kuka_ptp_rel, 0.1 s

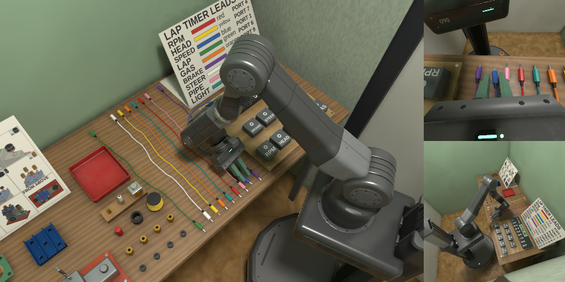R joints -5 60 89 14 78 9, 379 16 21, -73 17 -67, 22 97 0, 17. Torso joints 497. Base. Camera 235 557 1042, 24 -50 -83, -89 -45 1

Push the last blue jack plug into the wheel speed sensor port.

PTP_REL {A1 -0.04, A2 0.24, A3 -0.03, A4 0.00, A5 -0.07, A6 -0.01}
